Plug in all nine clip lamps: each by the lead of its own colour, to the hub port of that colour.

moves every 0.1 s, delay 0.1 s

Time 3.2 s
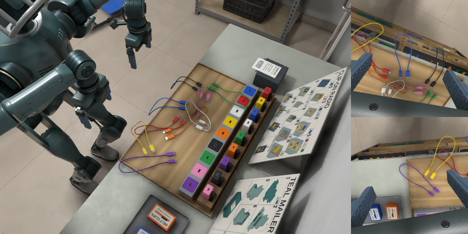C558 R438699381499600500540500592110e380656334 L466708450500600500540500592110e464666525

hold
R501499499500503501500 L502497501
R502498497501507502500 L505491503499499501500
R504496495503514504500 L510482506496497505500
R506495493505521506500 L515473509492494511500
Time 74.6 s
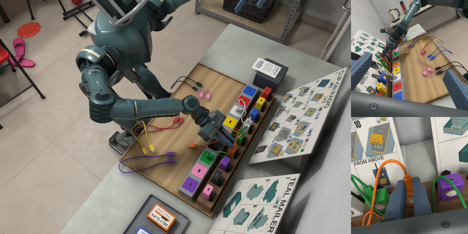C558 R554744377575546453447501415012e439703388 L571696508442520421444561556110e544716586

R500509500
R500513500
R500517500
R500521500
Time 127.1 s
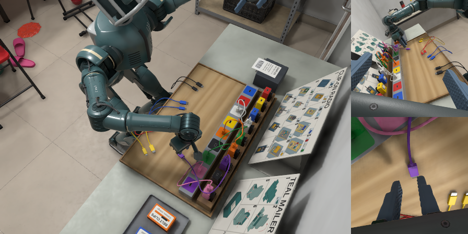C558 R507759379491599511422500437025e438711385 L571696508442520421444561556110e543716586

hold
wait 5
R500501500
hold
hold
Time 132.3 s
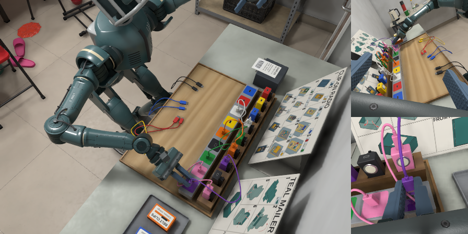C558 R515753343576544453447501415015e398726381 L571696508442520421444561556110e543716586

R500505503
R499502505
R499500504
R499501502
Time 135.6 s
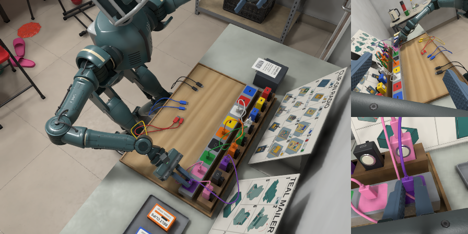C558 R515758345577544453447502415015e398728380 L571696508442520421444561556110e543716586

hold
R500499500
hold
R500499500500500500510
R500499500500500500506
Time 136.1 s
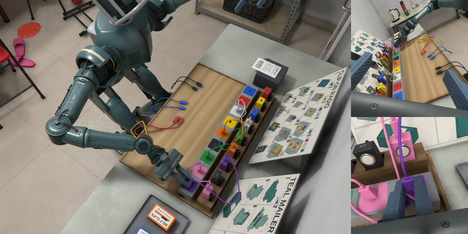C558 R515758345576544453447502415018e398727380 L571696508442520421444561556110e543716586

hold
hold
R499500501
R492497505
R483493511
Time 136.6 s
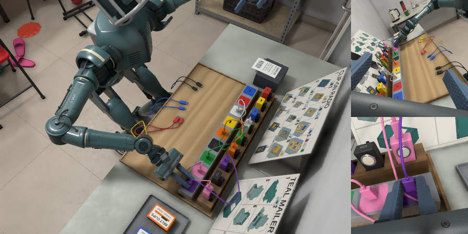C558 R515757345576544453447502415021e396728381 L571696508442520421444561556110e544716586

R470487519
R462484525500498501500
R468490524503490506500
R480497519506482511500
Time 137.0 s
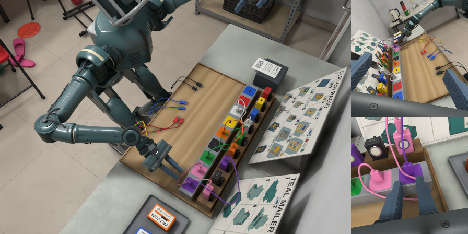C558 R501752354577546455449501414021e382731386 L571696508442520421444561556110e543716586

R486500516506476514500
R487501517505473516500
R487501518504471517500
R487501517503470518500
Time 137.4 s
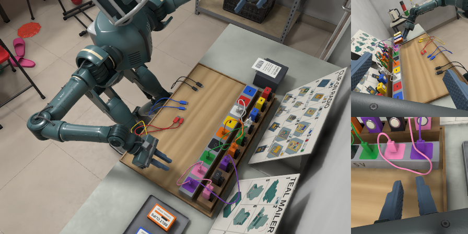C558 R494752361575565488483501401021e381730386 L571696508442520421444561556110e543716586

R486501516500470518500
R486501515498470517500e521486493
R485502513496471517500e521484493
R485502511494472517500
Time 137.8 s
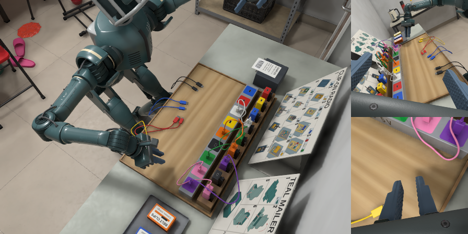C558 R487752368553583517529501404021e390725383 L571696508442520421444561556110e543716586

R486503511492471517500
R486502510491471515500
R486502509489472514500
R486502507487472513500
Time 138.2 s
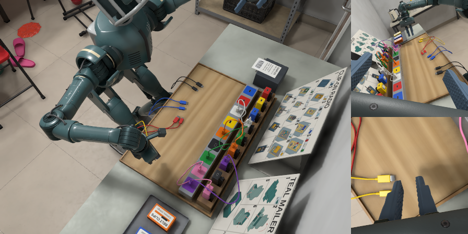C558 R481753372523595522567500426021e398720381 L571696508442520421444561556110e544716586

R487502507486471511500
R488501506485471510500
R489501506484471508500e501494501
R490501506484472506500e495495502
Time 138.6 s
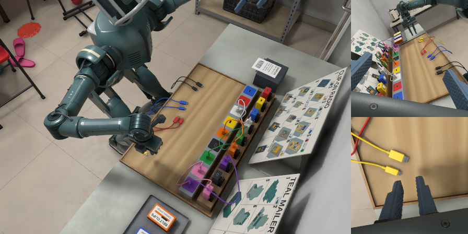C558 R475754375501600504593500462021e401717381 L571696508442520421444561556110e543716586

R490501506483472504500
R490501506483471502500
R490501506483472500500
R491503507483473498500
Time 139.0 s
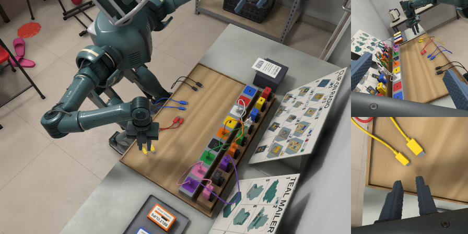C558 R470754378501597477600500506021e395719382 L571696508442520421444561556110e543716586

R493505507485475497500
R496507506488479497500
R498509504492485497500
R499511502496493498500
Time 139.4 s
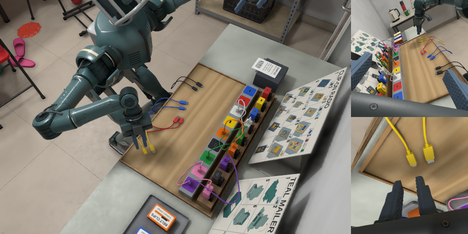C558 R467757381517590460592500540021e386726384 L571696508442520421444561556110e543716586

R499509501
R500504500
hold
hold
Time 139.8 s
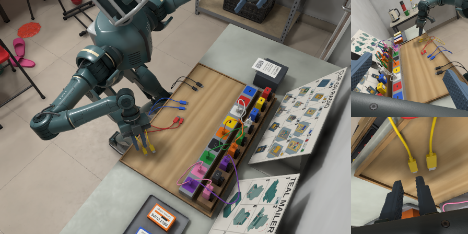C558 R467759381520589459590500543021e385727385 L571696508442520421444561556110e543716586

R503505501501499501500
R506511502
R506516502
R503519502500499500500
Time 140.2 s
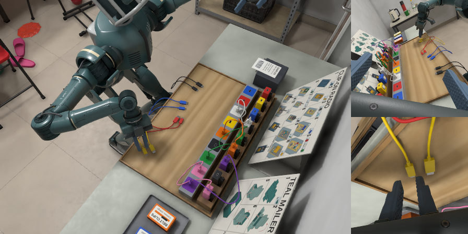C558 R469764382519590460590501544021e386726384 L571696508442520421444561556110e543716586

R501515501
R500509500
R500505500
hold
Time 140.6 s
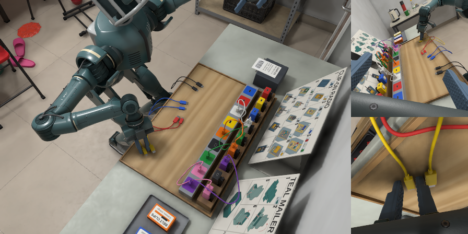C558 R469769382520590460589500545021e386728384 L571696508442520421444561556110e543716586

hold
R500500500500500500479
hold
hold
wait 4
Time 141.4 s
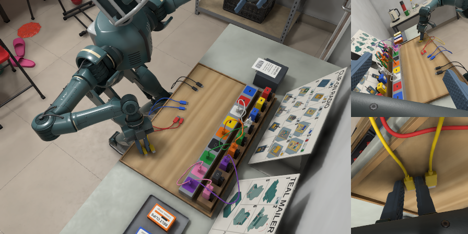C558 R469769382520590460589500545013e386728384 L571696508442520421444561556110e543716586

hold
R500499500
R500493500
R502486502501501500500
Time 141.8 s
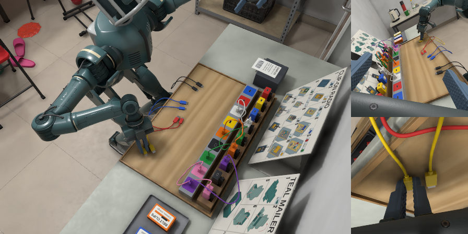C558 R469768382520590460589500545012e386728384 L571696508442520421444561556110e543716586

R510479509503506501500
R519474518506512502500e538470491
R529477530511519503500
R536482538514524504500
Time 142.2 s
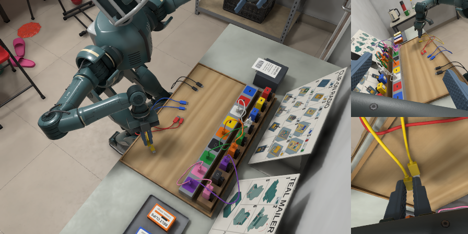C558 R475758388513593464595500533012e395721382 L571696508442520421444561556110e543716586

R539487540516527503500
R539489540517528500500e552478506
R538490539517528498500e541484508
R537490537517528496500e534490508
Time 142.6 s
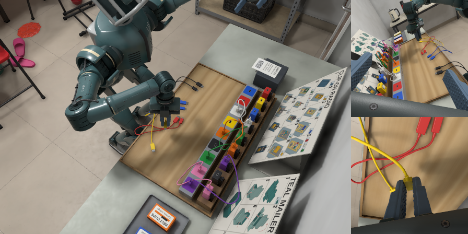C558 R492752406498599486600501491012e422707383 L571696508442520421444561556110e543716586

R537491535517528494500e527495507
R537492534516528493500e521497506
R537492532515528491500e517498505
R537491531514528489500e513499504
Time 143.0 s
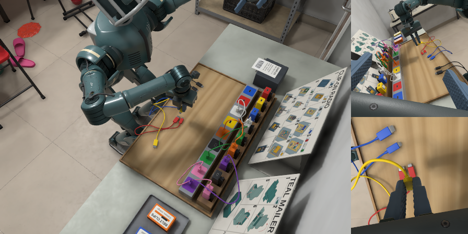C558 R510748424508599513584501446012e437703387 L571696508442520421444561556110e543716586

R538491529513529488500e510498504
R540491528512529487500e510496505
R541490526510528485500e510493507
R542490524508528484500
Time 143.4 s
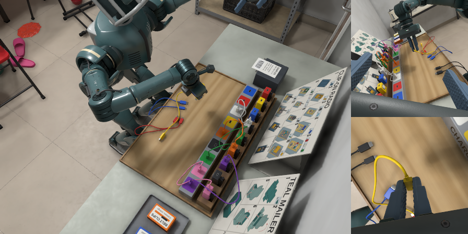C558 R527744437534592522553501415012e442701390 L571696508442520421444561556110e543716586

R544490521506528483500
R545490518505528482500
R547490514503528482500
R550490508501528482500
